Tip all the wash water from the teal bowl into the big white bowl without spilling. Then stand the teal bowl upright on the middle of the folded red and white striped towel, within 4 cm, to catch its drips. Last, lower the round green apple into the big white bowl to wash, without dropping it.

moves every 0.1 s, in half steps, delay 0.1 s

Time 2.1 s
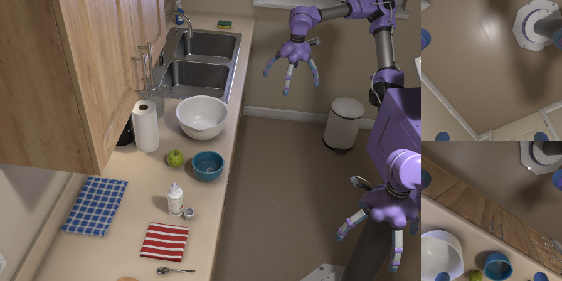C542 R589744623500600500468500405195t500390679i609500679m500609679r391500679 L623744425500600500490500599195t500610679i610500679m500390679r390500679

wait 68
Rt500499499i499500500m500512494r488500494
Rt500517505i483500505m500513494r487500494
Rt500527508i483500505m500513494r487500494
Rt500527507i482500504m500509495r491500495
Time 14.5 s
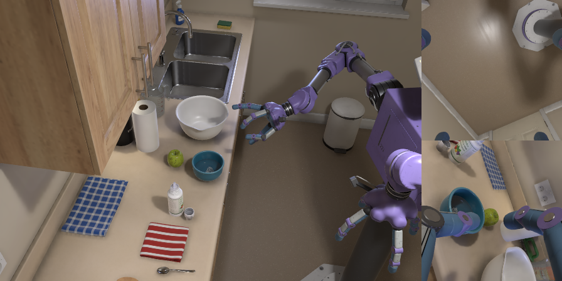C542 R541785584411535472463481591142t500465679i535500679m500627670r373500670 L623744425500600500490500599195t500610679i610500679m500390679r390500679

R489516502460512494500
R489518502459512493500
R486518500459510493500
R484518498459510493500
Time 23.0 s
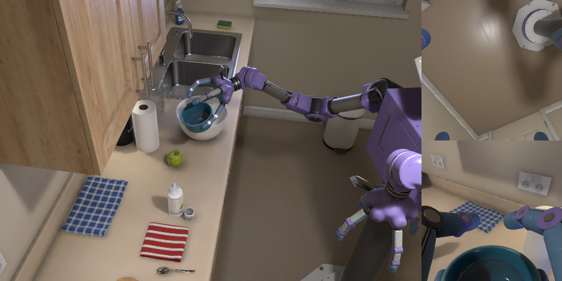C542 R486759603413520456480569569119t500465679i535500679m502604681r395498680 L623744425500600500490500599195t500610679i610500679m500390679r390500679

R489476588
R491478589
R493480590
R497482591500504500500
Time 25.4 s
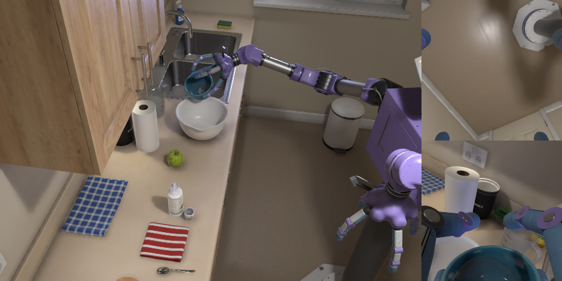C542 R487771666409525468483549586119t500465679i535500679m502604681r395497680 L623744425500600500490500599195t500610679i610500679m500390679r390500679

R500498500502500501500
hold
hold
hold
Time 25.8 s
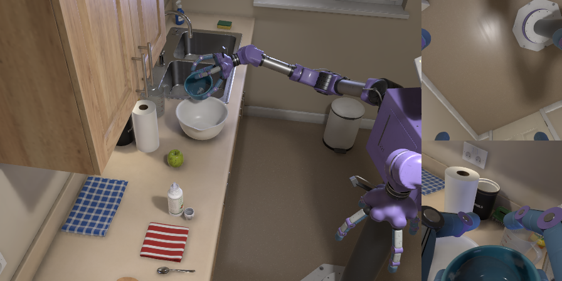C542 R487772666409525468483549586119t500465679i535500679m502604681r395497680 L623744425500600500490500599195t500610679i610500679m500390679r390500679

hold
hold
R503498500
hold
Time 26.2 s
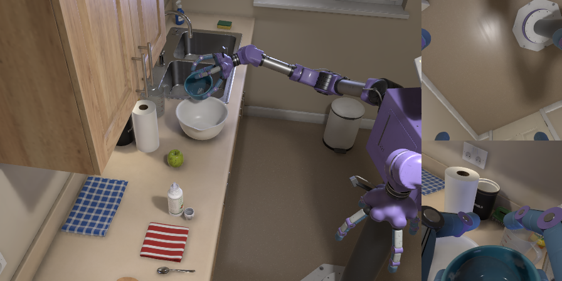C542 R487772666409525468483549586119t500465679i535500679m502604681r395497680 L623744425500600500490500599195t500610679i610500679m500390679r390500679

R500498500
hold
hold
hold
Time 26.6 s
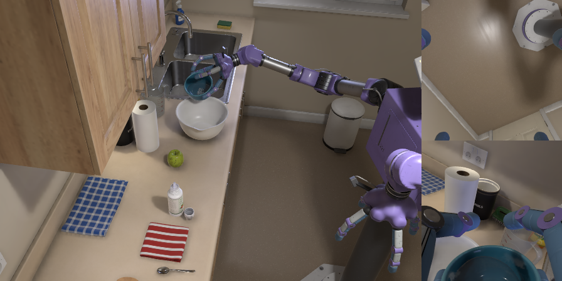C542 R487772666409525468483549586119t500465679i535500679m502604681r395497680 L623744425500600500490500599195t500610679i610500679m500390679r390500679

hold
hold
hold
hold
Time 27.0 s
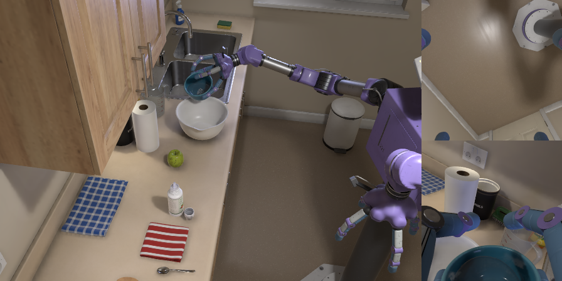C542 R487772666409525468483549586119t500465679i535500679m502604681r395497680 L623744425500600500490500599195t500610679i610500679m500390679r390500679

hold
hold
hold
hold
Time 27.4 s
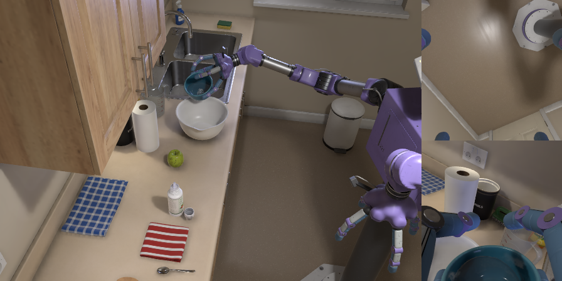C542 R487772666409525468483549586119t500465679i535500679m502604681r395497680 L623744425500600500490500599195t500610679i610500679m500390679r390500679

hold
R502498497506500499500
R503500492512500501500
R503502485518500503500
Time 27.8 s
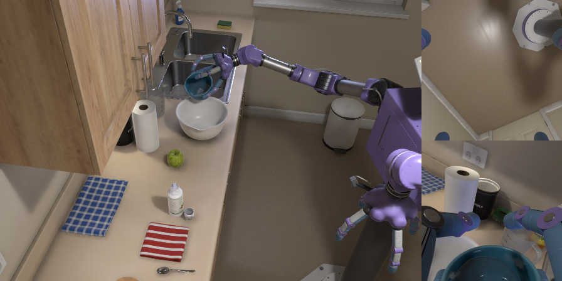C542 R487772666409525468483548586119t500465679i535500679m502604681r395497680 L623744425500600500490500599195t500610679i610500679m500390679r390500679

R504504481523500502500
R503506478526500501500
R503504478525500503500
R505506479525500503500
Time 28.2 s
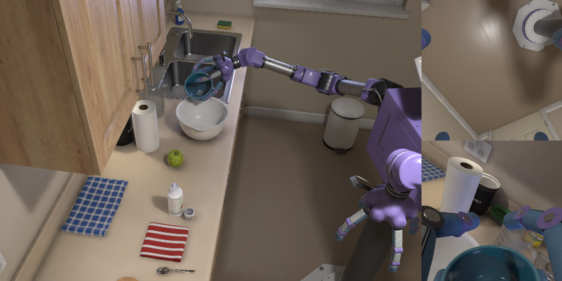C542 R488773662408528472482534592119t500465679i535500679m501604681r395497680 L623744425500600500490500599195t500610679i610500679m500390679r390500679

R505506479525500503500
R504504481522500503500
R503506482520500502500
R503506485519498501500
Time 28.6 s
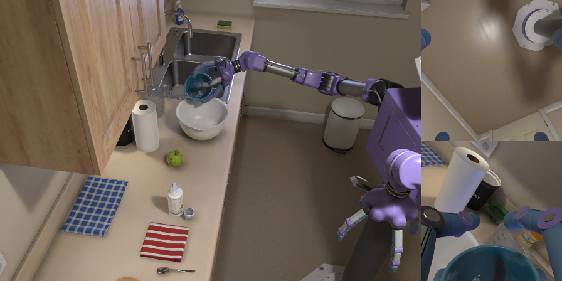C542 R488775658407530477482518597119t500465679i535500679m501604681r395496680 L623744425500600500490500599195t500610679i610500679m500390679r390500679

R504506483520498502500
R504506483520500502500
R503506482520500502500
R503506482520500502500
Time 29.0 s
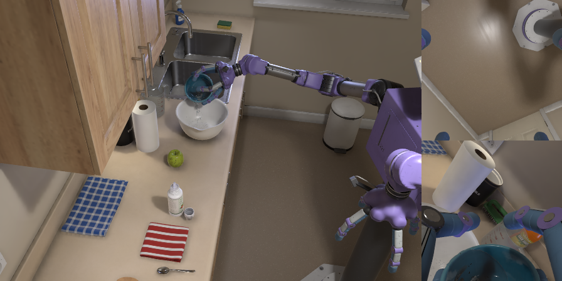C542 R489777655407531481481504598118t500465679i535500679m501603681r395495680 L623744425500600500490500599195t500610679i610500679m500390679r390500679

R504506483522500501500
R503504485520500502500
R503504485520500502500
R503506485520500502500
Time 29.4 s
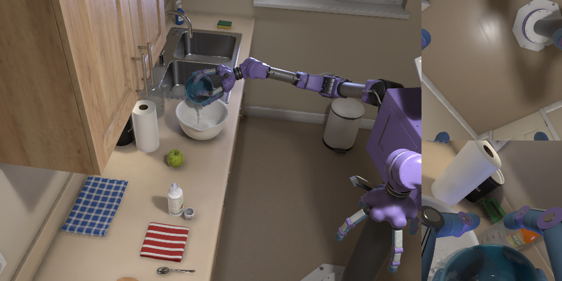C542 R489779651406532485482490598118t500465679i535500679m501602681r395495680 L623744425500600500490500599195t500610679i610500679m500390679r390500679

R503506485520500502500
R503508482519500501500
R502508484519500501500
R503506485520500502500
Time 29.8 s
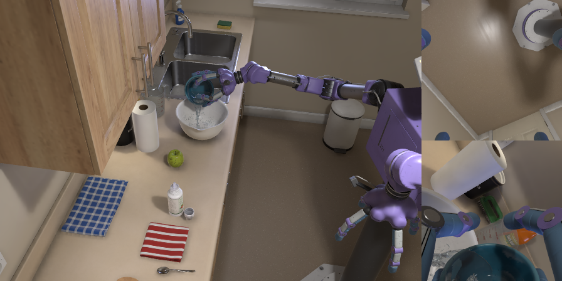C542 R490781648406532490482478596117t500465679i535500679m501602681r395494680 L623744425500600500490500599195t500610679i610500679m500390679r390500679

R503506485520500502500
R504506483520500502500
R504506483520500502500
R503508485520500502500
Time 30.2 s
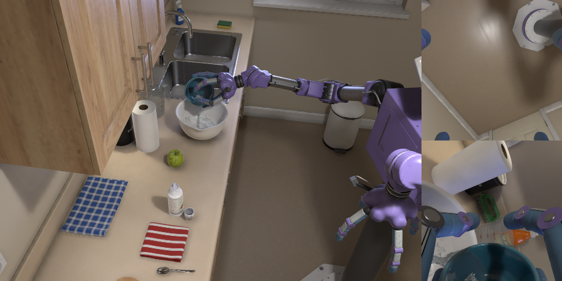C542 R490783645405531494482465592117t500465679i535500679m501602681r395494680 L623744425500600500490500599195t500610679i610500679m500390679r390500679

R502506484520500502500
R502506484520500502500
R503508485520500502500
R503504485520500502500
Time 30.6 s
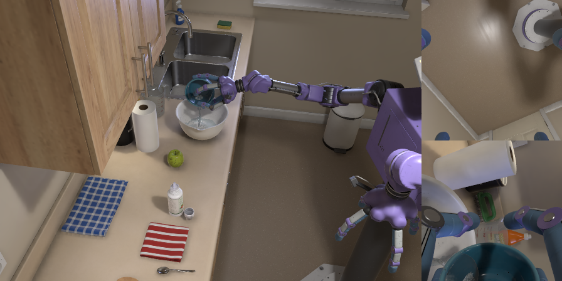C542 R490785642405530498483453587116t500465679i535500679m501601682r396493681 L623744425500600500490500599195t500610679i610500679m500390679r390500679

R503502485520500502500
R503500485520500502500
R503500485522500503500
R502500484522500503500
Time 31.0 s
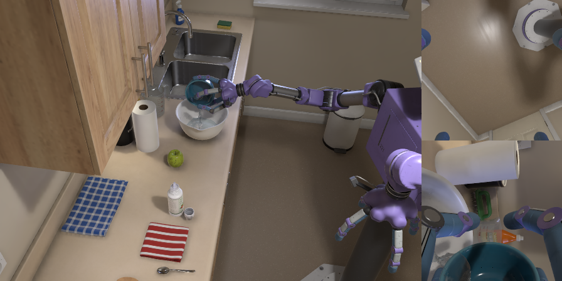C542 R491786639404528502484441580116t500465679i535500679m502601682r396493681 L623744425500600500490500599195t500610679i610500679m500390679r390500679

R502500484523500502500
R503500485523500502500
R503500485523500502500
R503502482525500503500
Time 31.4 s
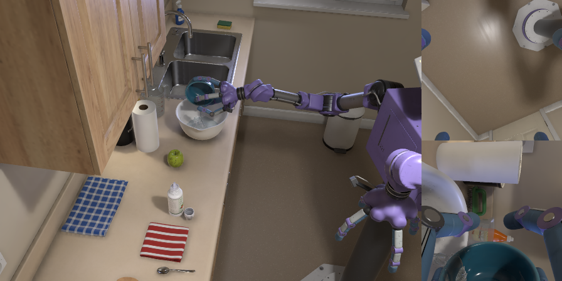C542 R491786635404526506485430570116t500465679i535500679m502601682r397493681 L623744425500600500490500599195t500610679i610500679m500390679r390500679

R503502482527500504500
R503504482527500504500
R503504482527500504500
R503504485528500502500
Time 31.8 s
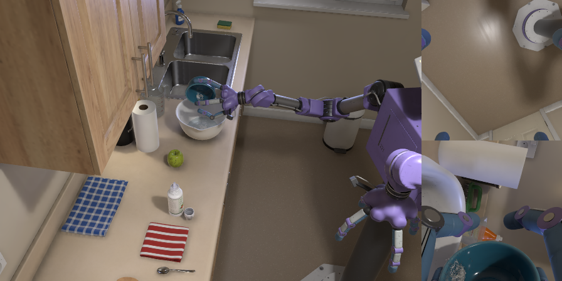C542 R492787631403522511487417555115t500465679i535500679m502600682r397492681 L623744425500600500490500599195t500610679i610500679m500390679r390500679

R502504487528500502500
R502502490522500503500
R503502492513500502500
R501500496507500500500
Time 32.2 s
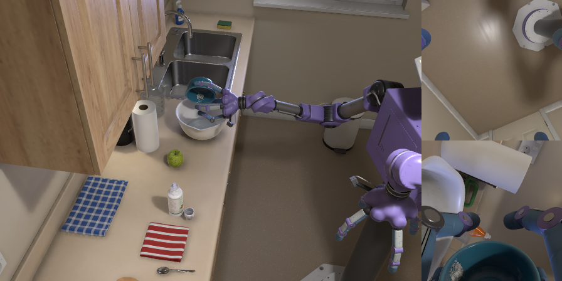C542 R492788629403518514489410542115t500465679i535500679m503600682r397492681 L623744425500600500490500599195t500610679i610500679m500390679r390500679

R500500500504500501500
R500498500
hold
hold
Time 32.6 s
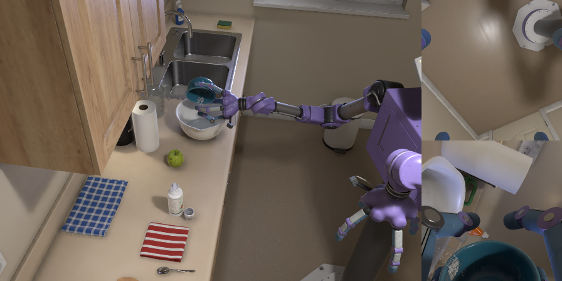C542 R492788629402517514489409539115t500465679i535500679m503600682r397492681 L623744425500600500490500599195t500610679i610500679m500390679r390500679

hold
hold
hold
hold
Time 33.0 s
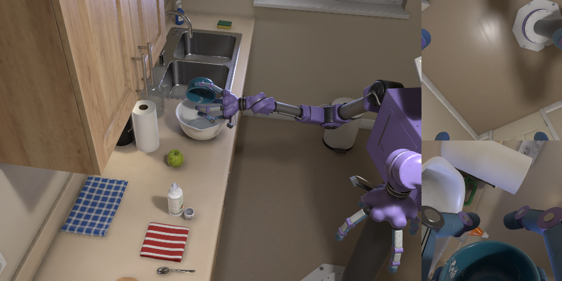C542 R492788629402517514489409540115t500465679i535500679m503600682r397492681 L623744425500600500490500599195t500610679i610500679m500390679r390500679

hold
hold
hold
hold
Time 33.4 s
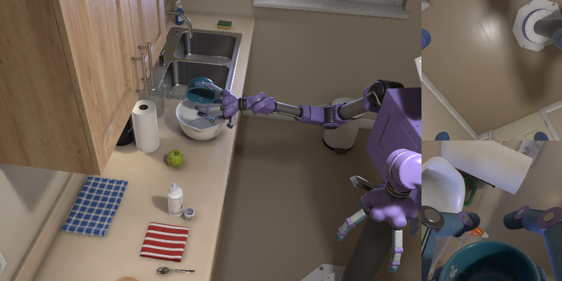C542 R492788629402517514489409540115t500465679i535500679m503600682r397492681 L623744425500600500490500599195t500610679i610500679m500390679r390500679

hold
hold
hold
hold
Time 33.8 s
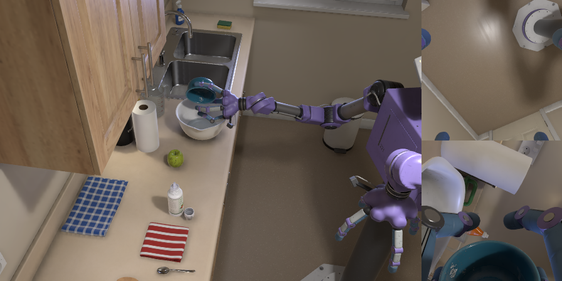C542 R492788629402517514489409540115t500465679i535500679m503600682r397492681 L623744425500600500490500599195t500610679i610500679m500390679r390500679

hold
hold
hold
hold
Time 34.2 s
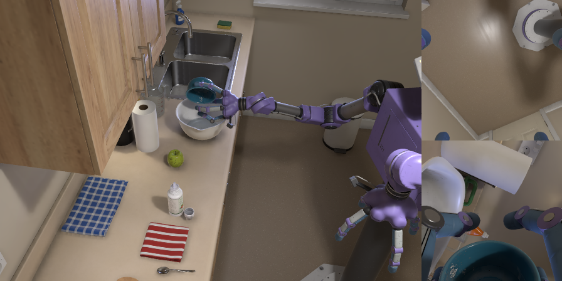C542 R492788629402517514489409540115t500465679i535500679m503600682r397492681 L623744425500600500490500599195t500610679i610500679m500390679r390500679

hold
hold
hold
hold
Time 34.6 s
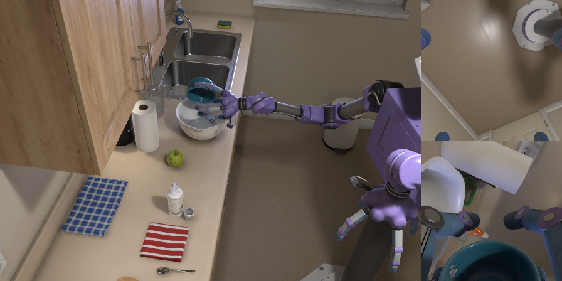C542 R492788629402517514489409540115t500465679i535500679m503600682r397492681 L623744425500600500490500599195t500610679i610500679m500390679r390500679

hold
hold
hold
hold
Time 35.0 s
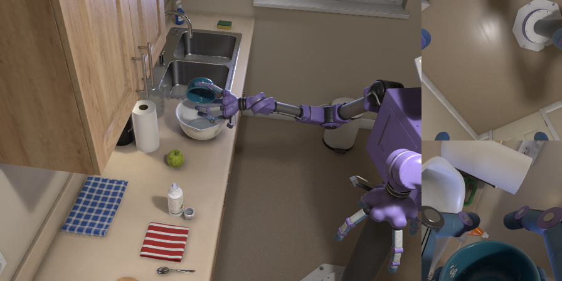C542 R492788629402517514489409540115t500465679i535500679m503600682r397492681 L623744425500600500490500599195t500610679i610500679m500390679r390500679

hold
hold
hold
hold
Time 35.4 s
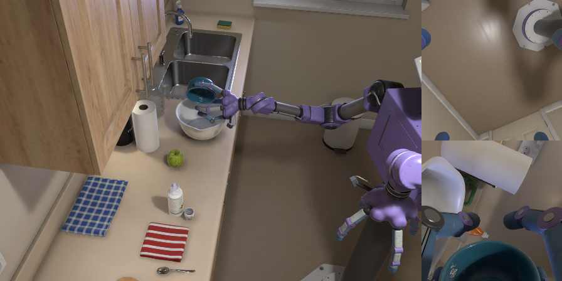C542 R492788629402517514489409540115t500465679i535500679m503600682r397492681 L623744425500600500490500599195t500610679i610500679m500390679r390500679

hold
hold
hold
hold
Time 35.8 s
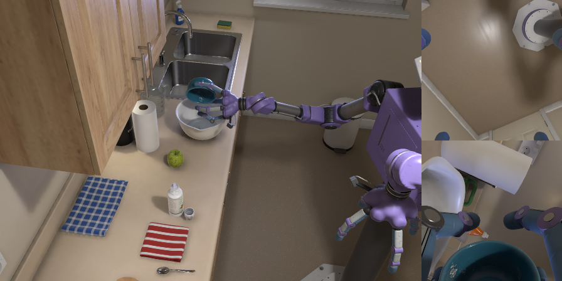C542 R492788629402517514489409540115t500465679i535500679m503600682r397492681 L623744425500600500490500599195t500610679i610500679m500390679r390500679

hold
hold
hold
hold
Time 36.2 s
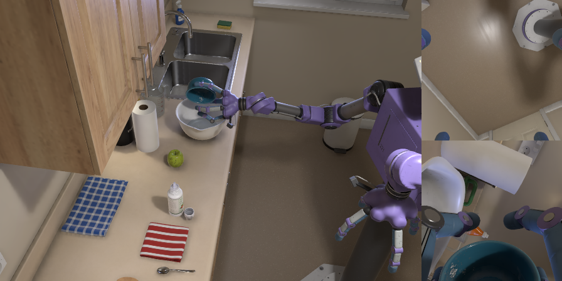C542 R492788629402517514489409540115t500465679i535500679m503600682r397492681 L623744425500600500490500599195t500610679i610500679m500390679r390500679

hold
hold
hold
hold
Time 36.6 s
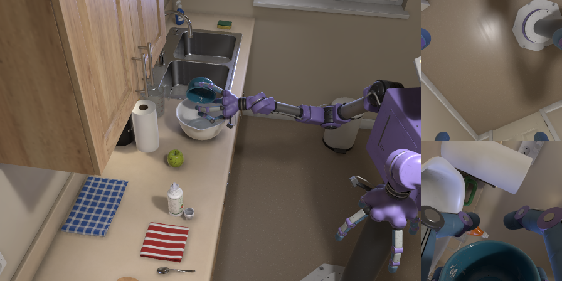C542 R492788629402517514489409540115t500465679i535500679m503600682r397492681 L623744425500600500490500599195t500610679i610500679m500390679r390500679

hold
hold
hold
hold
